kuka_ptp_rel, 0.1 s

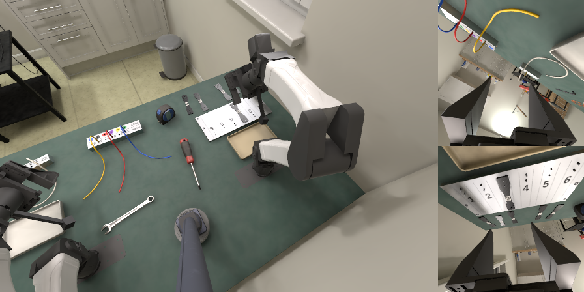R joints -18 -33 136 41 81 -15, 291 -357 109, 61 -2 -80, 0 100 -2, 75. L joints -19 -58 152 30 70 12, 281 306 119, 84 -7 -54, -16 92 -36, 75. Camera -102 -32 629, 44 -24 -87, -49 -87 0

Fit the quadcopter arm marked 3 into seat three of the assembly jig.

R: PTP_REL {A1 0.00, A2 -0.23, A3 -0.59, A4 0.96, A5 0.00, A6 0.00}
